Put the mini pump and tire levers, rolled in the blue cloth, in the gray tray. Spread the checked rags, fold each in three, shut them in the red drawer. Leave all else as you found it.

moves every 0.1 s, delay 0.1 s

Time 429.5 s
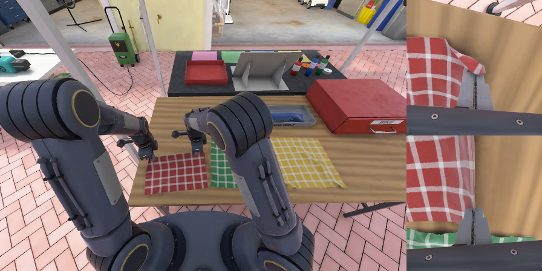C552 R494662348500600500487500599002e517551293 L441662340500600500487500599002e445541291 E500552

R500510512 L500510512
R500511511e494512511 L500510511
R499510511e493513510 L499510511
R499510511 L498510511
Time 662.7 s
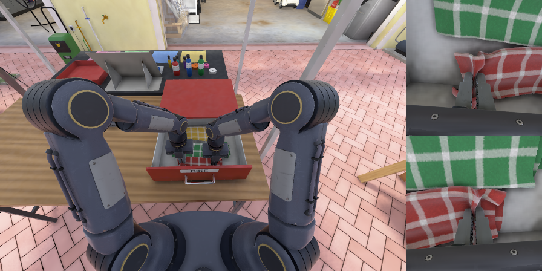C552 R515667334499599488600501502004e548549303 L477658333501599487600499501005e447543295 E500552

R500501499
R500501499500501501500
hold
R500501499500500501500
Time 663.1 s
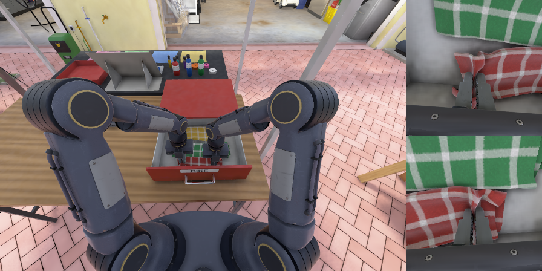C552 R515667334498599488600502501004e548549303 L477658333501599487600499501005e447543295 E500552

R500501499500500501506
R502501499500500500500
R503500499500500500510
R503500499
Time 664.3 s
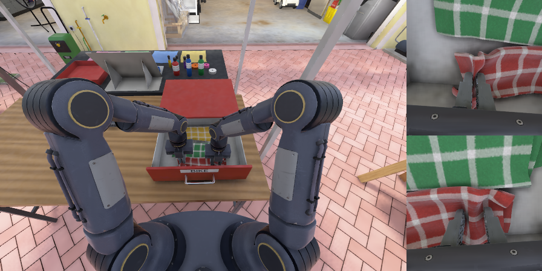C552 R517668334498599488600502501032e550549303 L477658333501599488600499501005e447543295 E500552

R504502499500500500505
R504502499
R504501499500500500504
R504501499
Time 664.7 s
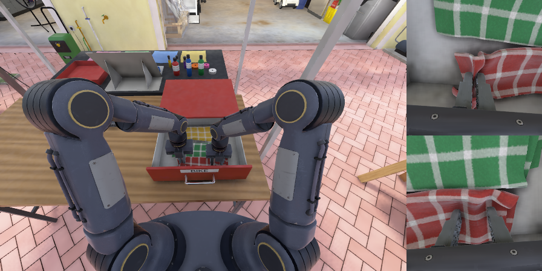C552 R518668334498599488600502501040e551549303 L477658333501599488600499501005e447543295 E500552

R505502499500500500505
R505502499
R505502499500500500505
R505502499
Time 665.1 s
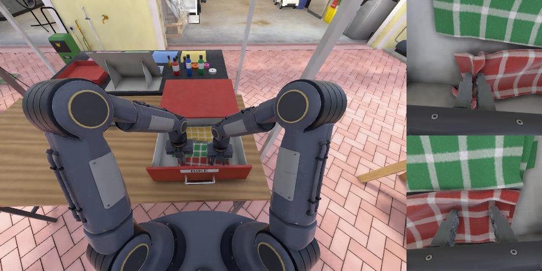C552 R519668334498599488600502502049e552549303 L478658333501599488600499501005e447543296 E500552

hold
R503502498
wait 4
L499501499
L499504499
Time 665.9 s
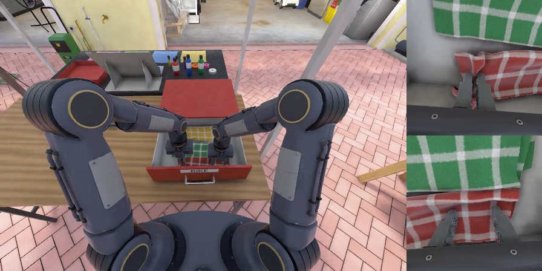C552 R520668334498599488600502502049e552548303 L478658333501599488600499501005e447543295 E500552

L499506499500500501500
L500506499
L501506499501500501500
L502506499
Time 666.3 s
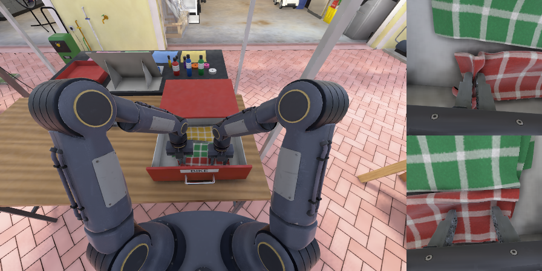C552 R520668334498599488600502502049e552548303 L478661333501599488600500501005e448544297 E500552

L503506499
L505506500
L506505500
L507505500
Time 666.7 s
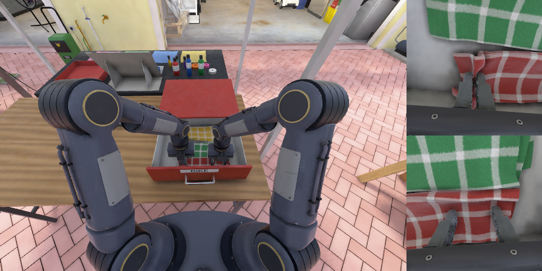C552 R520668334498599488600502502049e552548303 L478663333500599488600500501005e450545299 E500552

L507505499
L506505499
L505504499
L503503500
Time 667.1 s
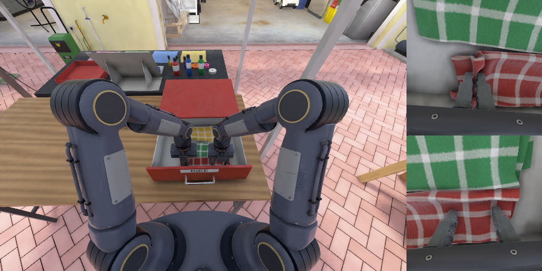C552 R520668334498599488600502502050e552548303 L481666333500599488600500501005e452546300 E500552

L502502500
hold
hold
hold
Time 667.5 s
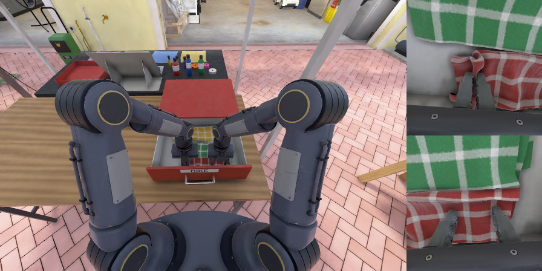C552 R520668334498599488600502502050e552548303 L482666333500599488600500501005e453547301 E500552

hold
L499501499
L497501499
L495501499500500499500
L493501499
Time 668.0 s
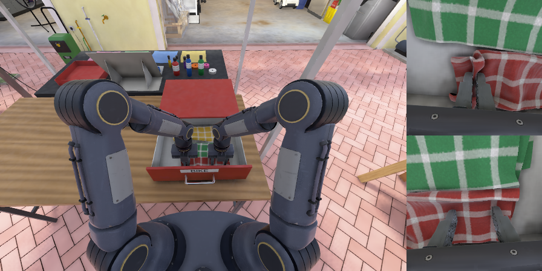C552 R520668334498599488600502502050e552548303 L481666333500599488600500501005e453547301 E500552

L493501499
L493501499
L494501499500500499500
L494501499
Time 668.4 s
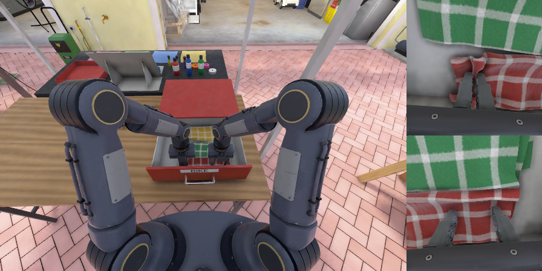C552 R520668334498599488600502502050e552548303 L479667333501599488600499501005e451546301 E500552

L494501499500500500510
L494501499500500500504
L495501499500500500509
L495500499
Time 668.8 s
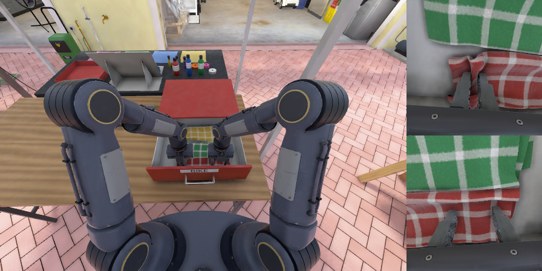C552 R520668334498599488600502502050e552548303 L477667333502599488600498501015e449546301 E500552

L497499499500500500503
L497500499
L497501499500500500505
L497502500
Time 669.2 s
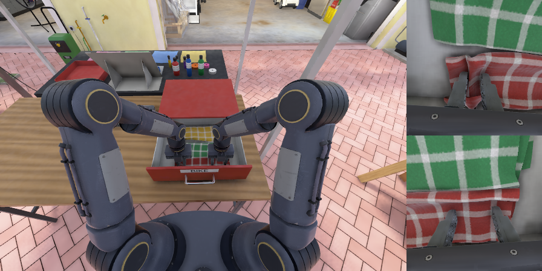C552 R520668334498599488600502502050e552548303 L475667333502599488600498502023e448546301 E500552

L497502500500500501504
L497502499
L497502499500500500505
L497502499
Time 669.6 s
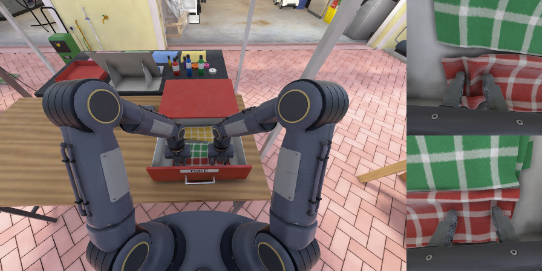C552 R520668334498599488600502502050e552548303 L474668333501599488600499501032e448547301 E500552

L497502499500500500504
L497502499
L496502498500500500505
L496502498
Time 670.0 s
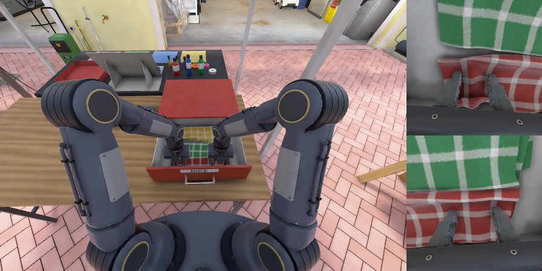C552 R520668334498599488600502502050e552548303 L473668333501599488600499501041e447547301 E500552

L496501498500500499505
L496501499
L496502499499500500505
L497502498
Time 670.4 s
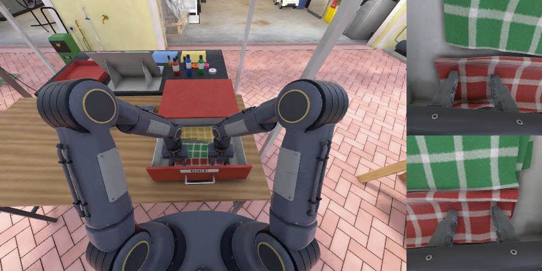C552 R520668334498599488600502502049e552548303 L472668334502599489600498501050e446546301 E500552

L497502498
hold
hold
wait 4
L500498499
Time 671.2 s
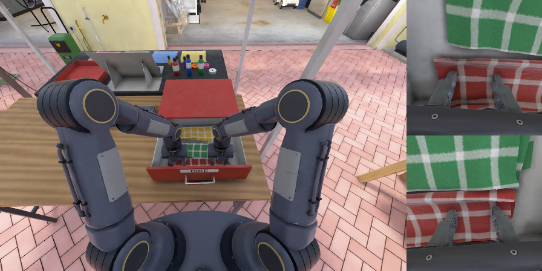C552 R520668334498599488600502502049e552548303 L471668333501599488600499501050e446547301 E500552

L500497498499499500500
L500496498498499500500
L501495499
L501496499499500501500
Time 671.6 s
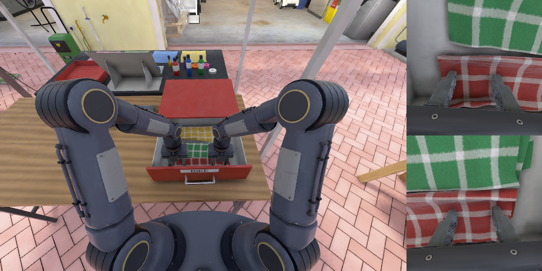C552 R520668334498599488600502501050e552548303 L471667333501599486600499502051e446546300 E500552

hold
hold
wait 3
L501500500
hold
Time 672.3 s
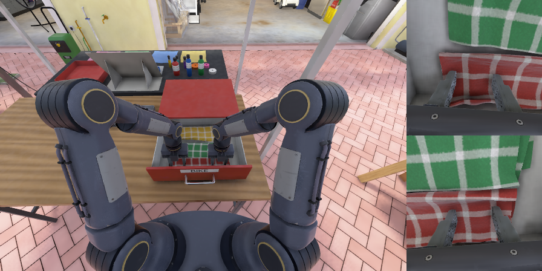C552 R520668334498599488600502502050e552548303 L471666333500599486600500502051e446546300 E500552

hold
L501499499
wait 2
L500500497
L500500494
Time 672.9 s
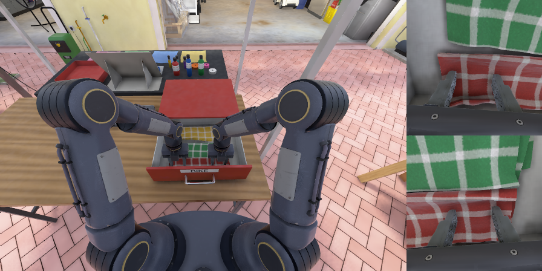C552 R520668334498599488600502502050e552548303 L472666333500599486600500502051e447546300 E500552

L500499493
L500499493
L500500493
L500500493
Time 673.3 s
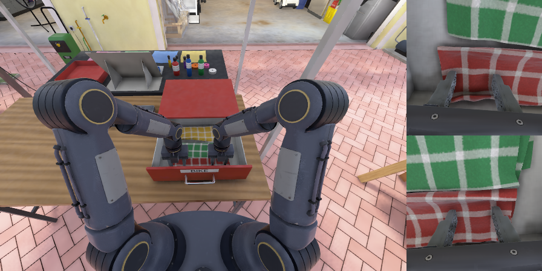C552 R520668334498599488600502502050e552548303 L472666331500599486600500502051e446546299 E500552

L500499494
L500499494
L500500493
L500500493501501500500
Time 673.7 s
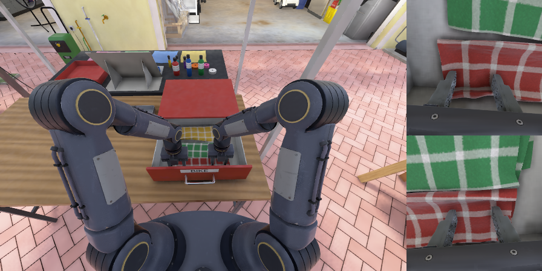C552 R520668334498599488600502502050e552548303 L471666328500599486600500502051e446545298 E500552

hold
L501499498500500500500
hold
hold
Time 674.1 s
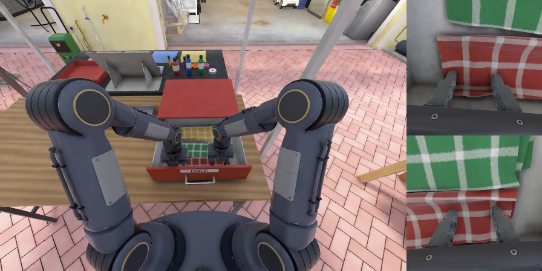C552 R520668334498599488600502502050e552548303 L472666327500599486600500501051e446544297 E500552

R501499499 L500498499
R501496499 L500495499
R501490499 L500491500
R500484499 L500486500
R500480499 L500482499
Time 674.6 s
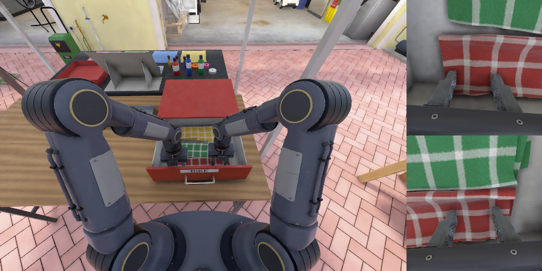C552 R521666334498599488600502501050e553548301 L471665327500599486600500501051e445544296 E500552

R500478499499500500497 L500480500
R499474499497500500500 L499477502498500500500
R497471499496500499500 L497473504496500500500
R495467501495500499500 L494468507496500500500
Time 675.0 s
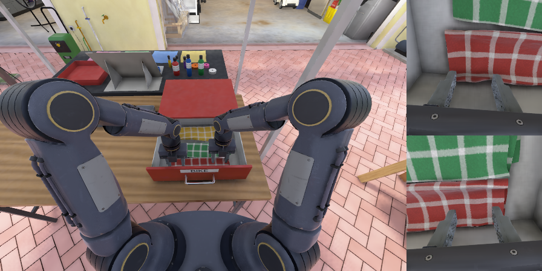C552 R521657334498599486600502501050e555544297 L471657328500599485600500501051e443541291 E500552

R494463502495500499500 L492463510496500500500
R492458503495500499494 L490459513496500500500
R491457503495500499493 L490458514496500500500
R492462503496500500500 L491462512496500500500
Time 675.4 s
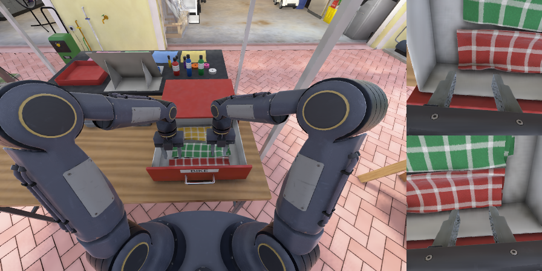C552 R518643335499598480600501501041e556542293 L468642332500598480600500501051e439539287 E500552

R495474502497500500500 L494473508
R498486501 L496485504
hold
hold
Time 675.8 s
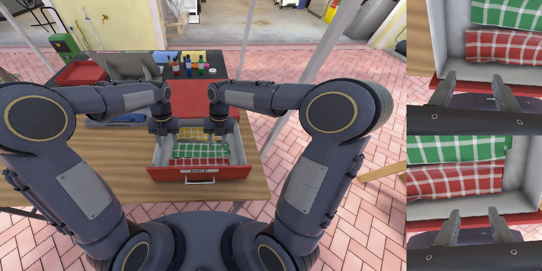C552 R516631336499597475600501501040e556541291 L465630336501597476600500501051e438539285 E500552

hold
hold
R496498490502500500500 L495498498501500501500
R492496480504500500497 L489496497502501501500
R488494469506500500500 L481494494504501500500
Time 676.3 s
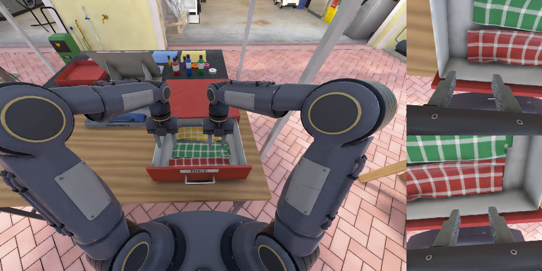C552 R515631334500597477600501501040e556541290 L464630336500597477600501501051e437538284 E500552

R485495464507500500500 L476493493505500500500
R484497463507500500500 L473492492506500500500
R484499464507500499495 L471493492506501500500
R484502464508500500500 L467494490506501500500
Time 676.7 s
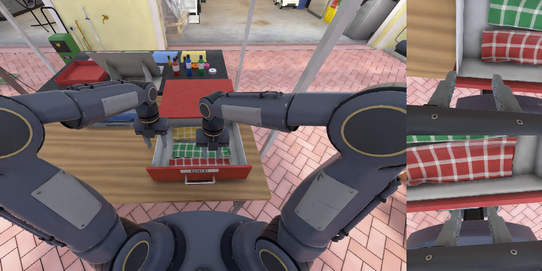C552 R509629322500599485600500501037e558536280 L456627334500599483600500501051e432536277 E500552

R483505464508500500500 L464494488506500501500
R483509464508500500500 L461494486507500501500
R483514467508500500496 L461495485507500500500
R487517474508500501500 L468496488506500500500
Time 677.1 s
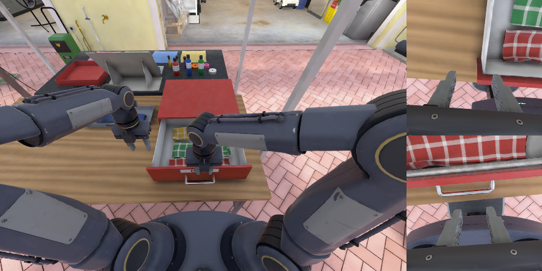C552 R502632306501600498600499501030e559533272 L439625329499600493600501500051e426535264 E500552

R491519481508500501500 L477497491506500500500
R496521490 L489498496
R499522495
R501525498500500500500 L501499500
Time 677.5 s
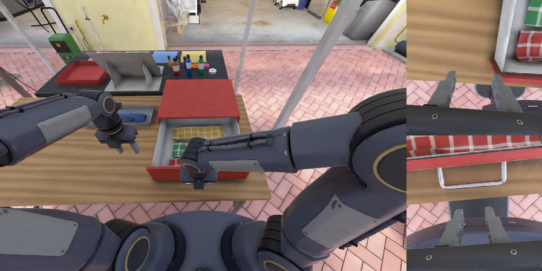C552 R498640300500600507600500501030e555533271 L431624326500600500600500500051e423535255 E500552

R501528499
R501531498
R501532499
R501526499
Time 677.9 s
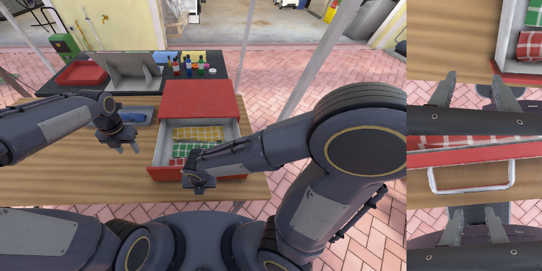C552 R498652299500600507600500501030e547534275 L431624326500600500600500500051e423535255 E500552

R501520499
R501510499
hold
hold
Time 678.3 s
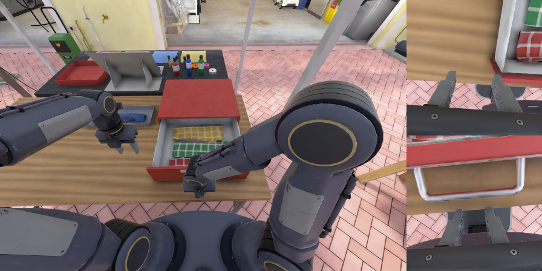C552 R498660299500600507600500501030e540536279 L431624326500600499600500500051e423535255 E500552

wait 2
R500500501
R500500503
R500499505
R501499507
R501499508
